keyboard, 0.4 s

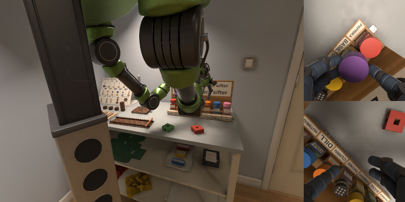R 345 301 913, 1 100 1, -87 1 -49, 47, tips 0 -33 146, 12 31 147, -12 32 147. L 186 307 1075, 3 100 2, -25 -1 97, 40, tips 0 29 145, 12 -28 147, -12 -28 147. Base. Camera 478, -2 31 95, 100 6 0

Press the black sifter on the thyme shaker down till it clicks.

R> d5 r12 s76 e3 L> d81 f5 s28 k1 q1 j1 x15
